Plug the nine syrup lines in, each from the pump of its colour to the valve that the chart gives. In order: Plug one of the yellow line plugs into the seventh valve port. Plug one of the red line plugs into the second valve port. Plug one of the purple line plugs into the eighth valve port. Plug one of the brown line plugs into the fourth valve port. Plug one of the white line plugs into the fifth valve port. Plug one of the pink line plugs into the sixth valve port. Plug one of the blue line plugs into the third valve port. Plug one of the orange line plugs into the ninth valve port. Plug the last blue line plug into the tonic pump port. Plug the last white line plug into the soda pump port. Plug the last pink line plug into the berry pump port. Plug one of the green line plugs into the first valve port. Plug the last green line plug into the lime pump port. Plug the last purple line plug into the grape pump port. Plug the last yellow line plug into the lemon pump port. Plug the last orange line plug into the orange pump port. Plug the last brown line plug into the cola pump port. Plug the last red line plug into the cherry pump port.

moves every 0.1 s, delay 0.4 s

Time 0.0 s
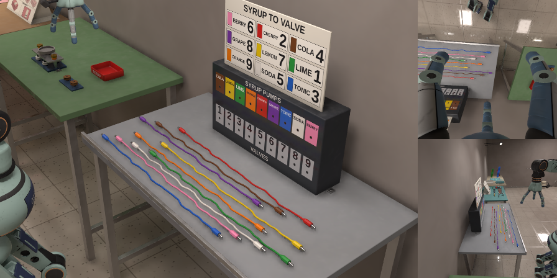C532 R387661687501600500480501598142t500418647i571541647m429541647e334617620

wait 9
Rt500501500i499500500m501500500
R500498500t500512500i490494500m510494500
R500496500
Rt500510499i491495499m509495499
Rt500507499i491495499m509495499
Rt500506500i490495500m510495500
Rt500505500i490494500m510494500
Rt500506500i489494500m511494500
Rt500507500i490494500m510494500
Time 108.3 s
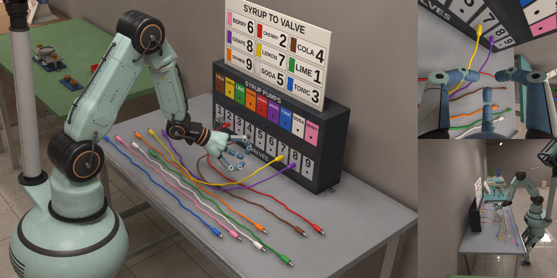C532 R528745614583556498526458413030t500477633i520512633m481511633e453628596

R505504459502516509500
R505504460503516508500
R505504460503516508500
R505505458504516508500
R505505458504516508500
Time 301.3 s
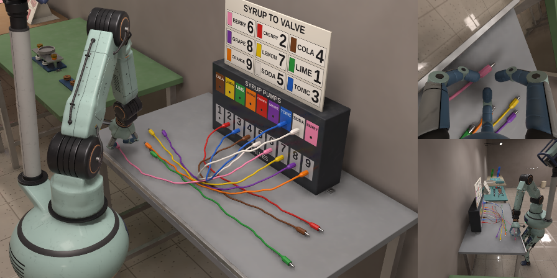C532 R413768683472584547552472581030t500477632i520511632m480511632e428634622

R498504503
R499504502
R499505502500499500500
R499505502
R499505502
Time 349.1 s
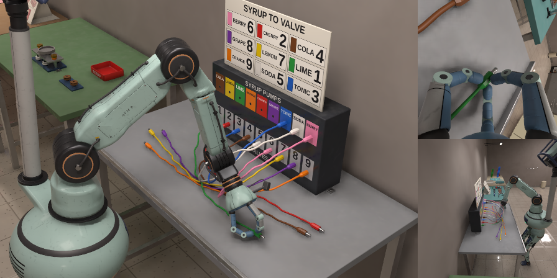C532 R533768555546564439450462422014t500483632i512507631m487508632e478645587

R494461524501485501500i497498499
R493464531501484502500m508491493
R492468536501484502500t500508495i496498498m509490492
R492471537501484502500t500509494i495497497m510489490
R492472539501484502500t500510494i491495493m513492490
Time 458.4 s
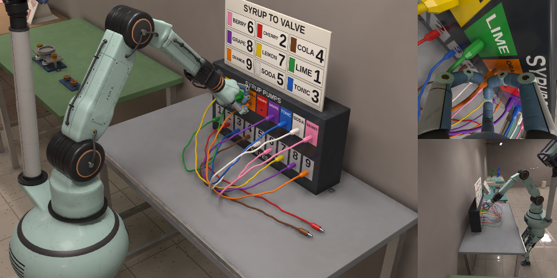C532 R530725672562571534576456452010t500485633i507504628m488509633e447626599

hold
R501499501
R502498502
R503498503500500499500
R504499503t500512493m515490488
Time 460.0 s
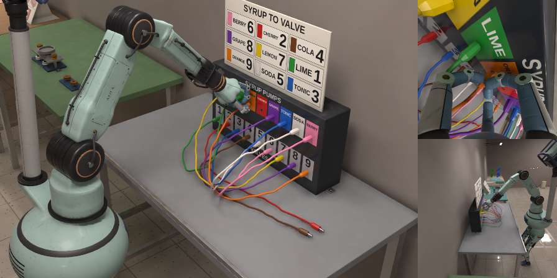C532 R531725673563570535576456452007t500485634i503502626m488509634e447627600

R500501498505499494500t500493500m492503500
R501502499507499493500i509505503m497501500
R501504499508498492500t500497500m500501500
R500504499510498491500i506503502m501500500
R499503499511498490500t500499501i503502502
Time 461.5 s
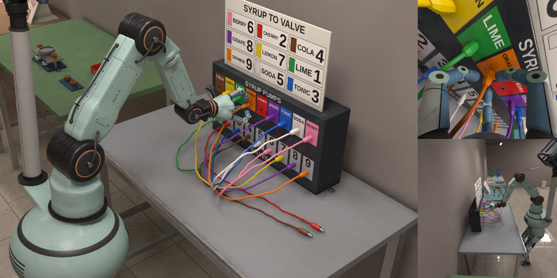C532 R530726672577523560562452438031t500477633i520512633m480512632e455635605

R501500499t500504500i496498500m504498501
R502500499
Rt500504500i496497500m504498500
Rt500504500i495497500m505497500
Rm505497500
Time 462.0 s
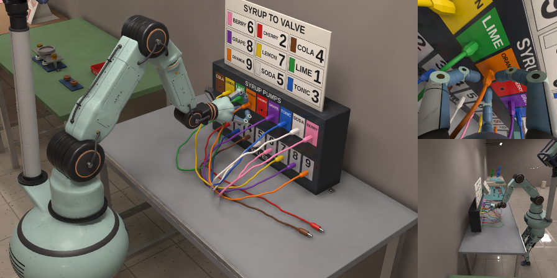C532 R530726672577521560562452438030t500478633i520511633m480512632e456635606

Rt500499500i495498500
Ri498499500m505497500
Ri500500499m505497499
R502501501m505497499
R503501502t500502499i498499499m501499499
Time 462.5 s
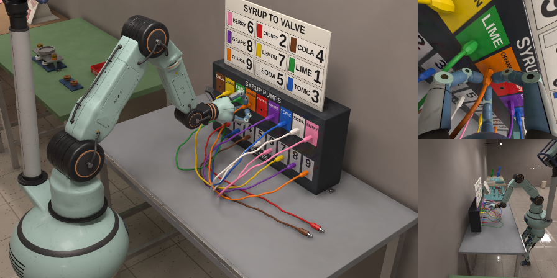C532 R530726672577521560562451438017t500483633i514508633m487508633e456635605

R503500503t500506497i493496496m505497496
R503500503t500510495i487493492m510494492
R504501504t500511493i484491489m513492489
R505501504t500511493
R506501505
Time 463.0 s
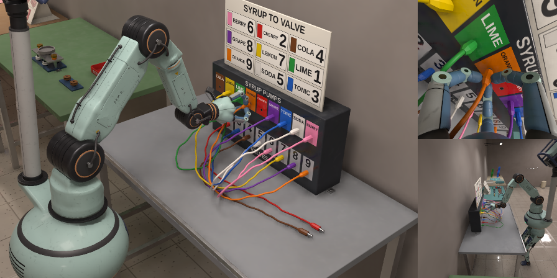C532 R531726672577521560562451438014t500481633i514508633m491505632e456635605

R506502505
R507502506t500510494
R508502506
R507502506
hold
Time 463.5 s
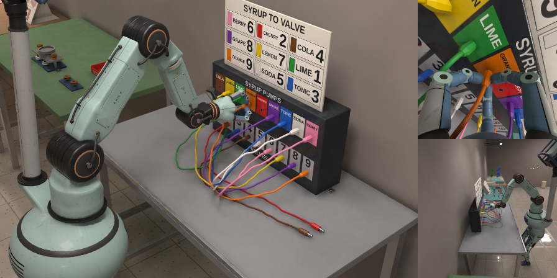C532 R532726673577520561562451438011t500483632i513508632m492505631e457636606

hold
R507502506
hold
hold
R506501505
hold
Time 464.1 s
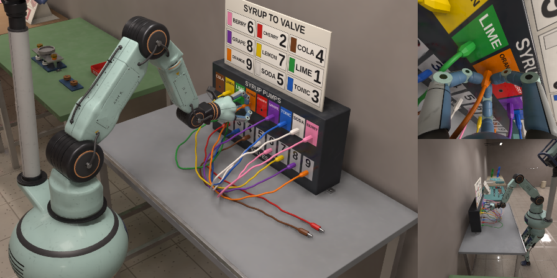C532 R532726673577520561562451438011t500483631i513507631m492504631e457636606

hold
R503502503i485491490m512493491
R500502501t500507496i490494493m506496494
R500502500t500500499i499500498m496502499
R500501500t500495501i506503500m489506501
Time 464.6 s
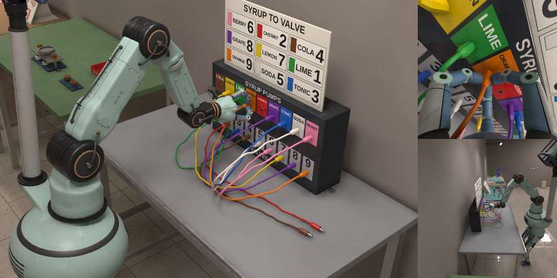C532 R533725673577520561562451438011t500483631i513507632m492504631e457636606

R499497500t500494501i507504501m488507502
R497491498t500494501i507504501
R494485495i503502501m496502501
R490479493
R484477489
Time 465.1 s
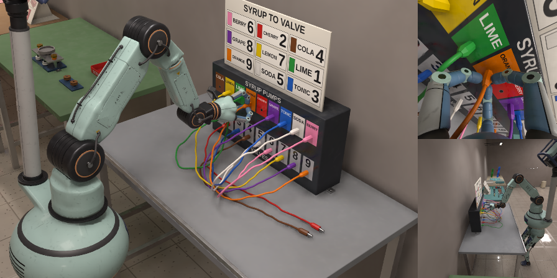C532 R532725673577521561562451438023t500479632i517510632m484509632e456635605

R483476483500501500500t500501500
R495481471498506503500
R510489460496512506500
R517495455496514507500t500501500
R518498455496514507500
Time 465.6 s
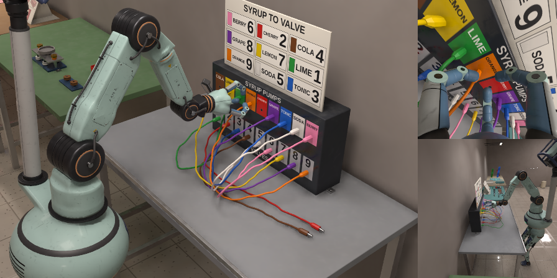C532 R526715668577521560561451438031t500476633i520512633m480511633e448626598

R518498455497514507500
R518499453497515508500
R518499453497515508500
R518499454497514508500
R519499454498514508500
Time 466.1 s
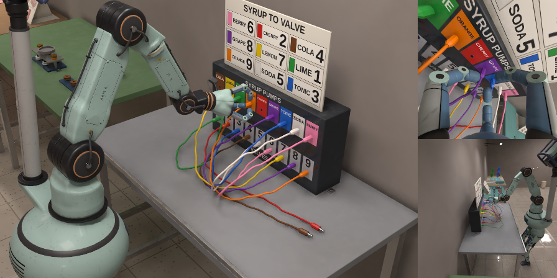C532 R534711644586534539551453428030t500477633i520512633m480511633e442619587

R519499455498515508500
R519500455499515508500
R519500455499514508500
R519499453499514508500
R519499454500514508500
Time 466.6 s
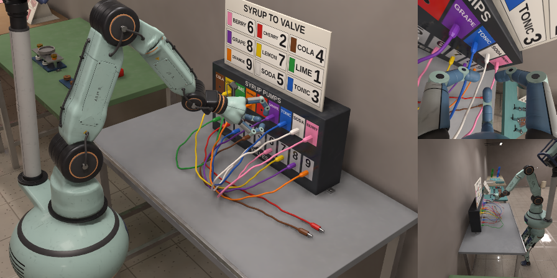C532 R544711617587548514537457418030t500477633i520512633m480511633e440616580

R519500454501515508500
R519501455501515508500
R519504455501514508500
R519509456501514508500
R516521462502515508500
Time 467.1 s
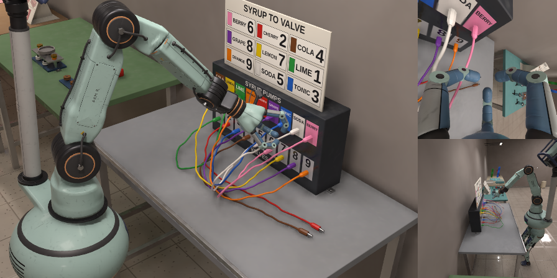C532 R554712592579561492521461410030t500477633i520512633m480511633e443616575

R513533469503516508500
R511542477503515508500
R508545484503514507500
R506548488503514507500
R505549492504514507500
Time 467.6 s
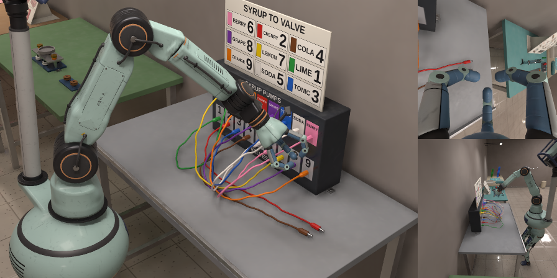C532 R562721569564573475501466406030t500477633i520512633m480511633e455622573

R503550496504513506500
R502547499504512505500
R501541501503507503500
R500531501
R499522500
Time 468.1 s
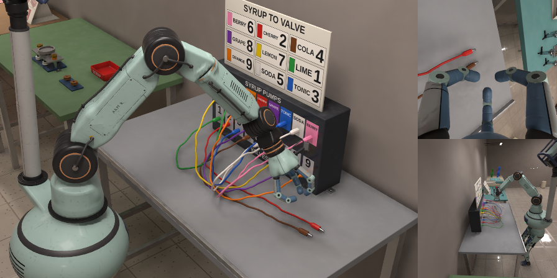C532 R565747563546582465480471406030t500477633i520512633m480511633e473636575

R500516500
R500512500
R500509500
R500505500
hold
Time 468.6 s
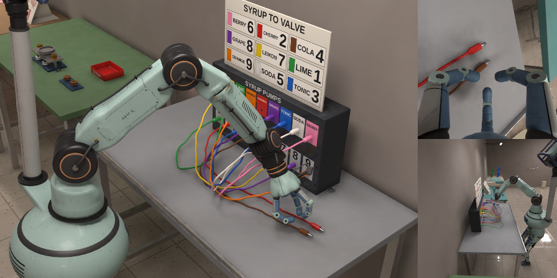C532 R565763563541584465475473407030t500477633i520512633m480511633e482646576

hold
R503505498
R507510497
R508511496
R507510497
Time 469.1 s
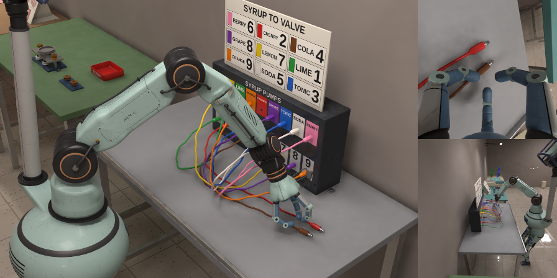C532 R565766563542584465475473407030t500477633i520512633m480511633e483647576

R505509498
R503509499
R502507499
R500506500
R500505500
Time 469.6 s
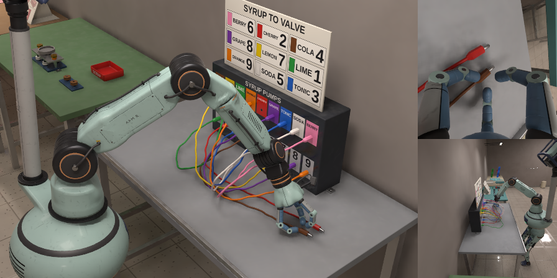C532 R568771562541584465475473407030t500477633i520512633m480511633e486652576

R500504500
hold
hold
hold
Rt500505500i496497500m504498500
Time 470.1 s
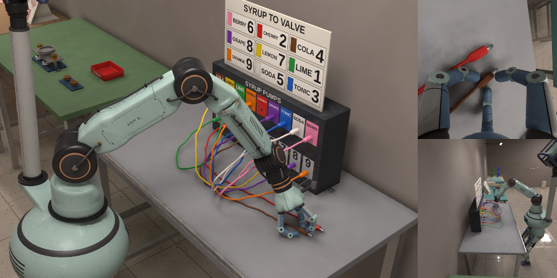C532 R569774561542584465475473407030t500477633i520512633m480511632e488655576

R500500500
R500501501i495497500m504497500
R500502501t500504500i495497500m504497500
Ri500500499m504497500
R500503500t500504500m500500501
R500504500t500500499i496498498m502499499
R500504500t500501498i493496497m504497497
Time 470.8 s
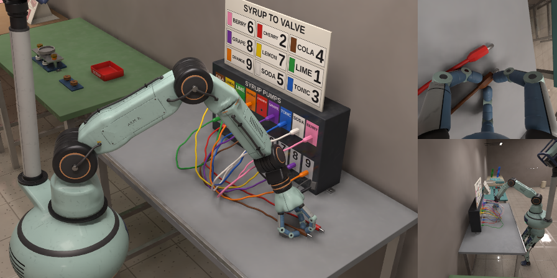C532 R569774562542584465475473407021t500482633i516510633m485509632e488655576

hold
Ri495497498
Ri496498499
hold
Ri497499501
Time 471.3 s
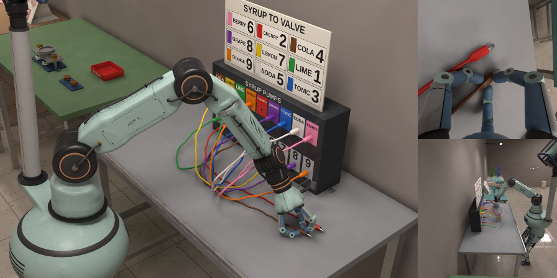C532 R569775562542584465475473407017t500484632i515508631m487508632e488655576

hold
R500503500499500499500m502496498
R499498500495500495500t500502499
R498492500490501490500i498499501m503496497
R498486501488501486500
R498484501487500485500t500503498i499499500m504496496
R497484501487500485500t500504498i498499499m505495496
R494484501488501486500t500506497i496498498m507494495
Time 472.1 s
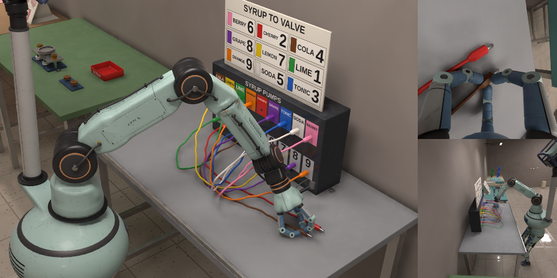C532 R569774561546580461474470408015t500483632i513508631m487508632e487655578

R480481500492501491500
R464478499496501496500i496498499m508493494
R454477499499502500500t500507496i497498499m509492493
R452479500501502502500
R452481504502502503500t500508494i496498498m510491491
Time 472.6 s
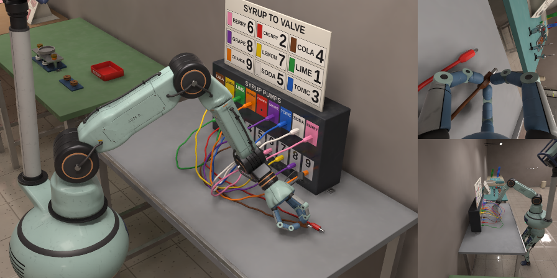C532 R567764562564555446464459416014t500484632i511507631m487508632e484653585

R451483508502503503500
R452487513501504503500t500509494i495497498m511490490
R452490518501504502500i495497498m512489489
R452492523501503502500
R455494526501503502500
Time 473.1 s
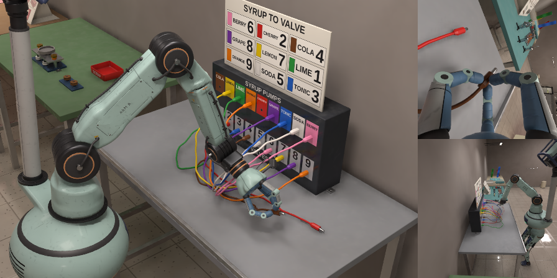C532 R542752563563555445462459417013t500484632i510506631m487508632e469636587

R457497529500504501500t500510494i491495494m513492491
R457499531500504501500
R459499532
R460499534t500511493m514491489
R462499535
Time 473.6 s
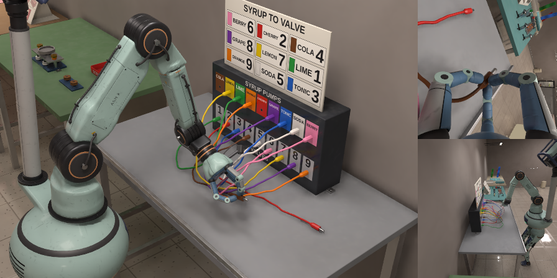C532 R517747574559557443459460418012t500484632i509505630m487508632e455629595

R463499536
R464500536500500501500t500511493i499499502m513489489
R464500538500499502500
R466500538500498502500
R468500538500497501500
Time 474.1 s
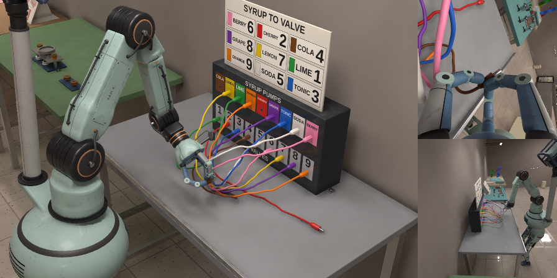C532 R495745592558557441457460419004t500485633i501501623m490510633e443628605

R471499538501495501500
R472498537501494501500
R472498537500493501500
R474497537500492501500
R476496537500490501500
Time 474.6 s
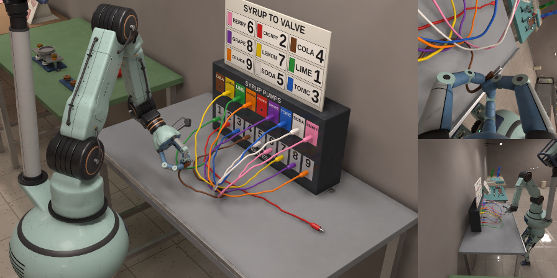C532 R478744611561556444461460417003t500487633i498499621m494512632e431629614

R477495535500488500500t500507495i505503507m504488493
R480494535501487500500
R482493535501487500500
R484492535501485501500
R488491536501484501500m504487493
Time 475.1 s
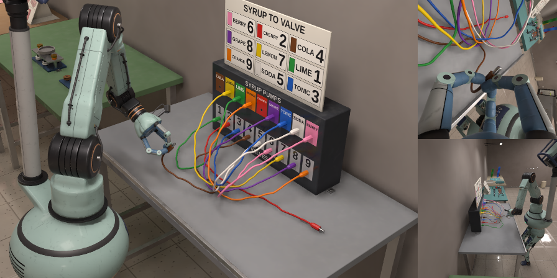C532 R464742632569557455475460412003t500487633i498499621m495512632e420630619

R492489536501483500500t500508494i503502504m505487492
R496487537501482500500t500507495i504503505m504487493
R500485537501482501500t500508495i502502504m505487492
R505484535502482502500t500509494i501502503m506486491
R510483532502482501500t500510493i500501502m507485490
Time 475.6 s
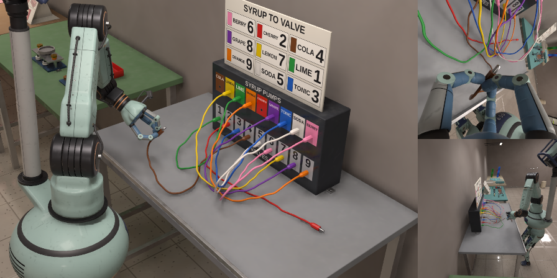C532 R456738652578558476500461408003t500487633i499499622m494512633e413629619

R514483531502482501500
R517484530502482502500
R519486527502483502500i501501503
R521487524501484502500
R522490521501486502500
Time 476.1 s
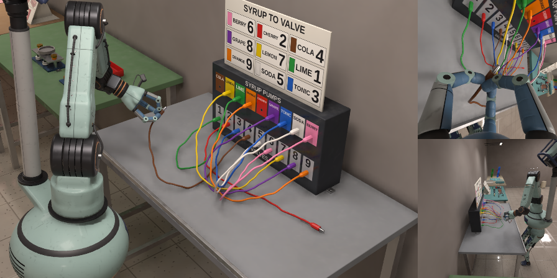C532 R458730672580559504532463413003t500487633i499499622m494512633e415625614

R523492519501487503500
R524494516501489503500
R524495514501490502500
R524496512501491502500
R523497511501492502500
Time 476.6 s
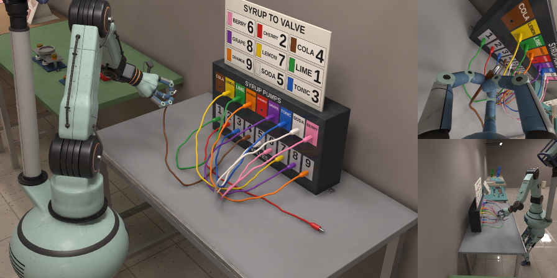C532 R468723687573563527557466425003t500487633i499499622m495512633e421622608

R524498510501492503500t500509494m505485491
R524499509501492503500t500508495i503502504m503485493
R523499510501492502500t500507496i504503505m502486494
R522499510500493502500t500507495
R522500510500494502500i503502504
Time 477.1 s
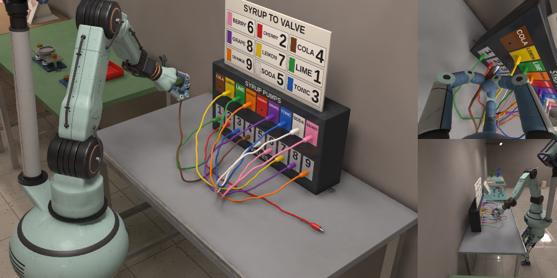C532 R481721694564566539570469436003t500487633i499499622m495512633e427623606

R518504509500496501500i502502503
R514506508500498501500
R511506508
R508505507
R505502504501500499500
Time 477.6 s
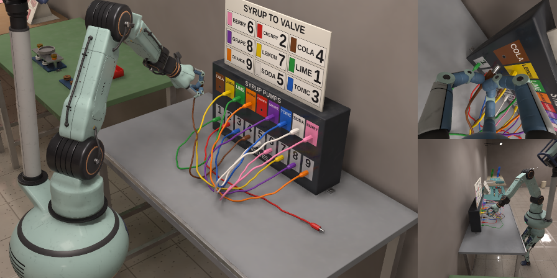C532 R493722700556568547579473445003t500486634i500499623m493511634e434625607

hold
hold
hold
R502500502i501501502
R504500503
